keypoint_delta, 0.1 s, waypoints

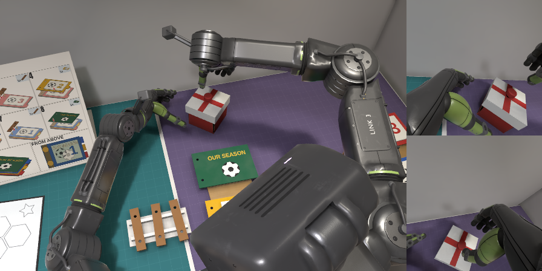R 16 712 740, -15 99 9, 48 -1 88, 49, tips 15 14 124, 21 79 125, 4 79 125, -13 79 122, -27 81 109. L -73 807 712, 78 57 24, 30 0 -96, 96, tips 15 12 123, 21 -105 124, 4 -107 125, -12 -106 122, -28 -105 102. Base. Camera 885, 0 80 61, 100 0 0

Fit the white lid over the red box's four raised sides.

done
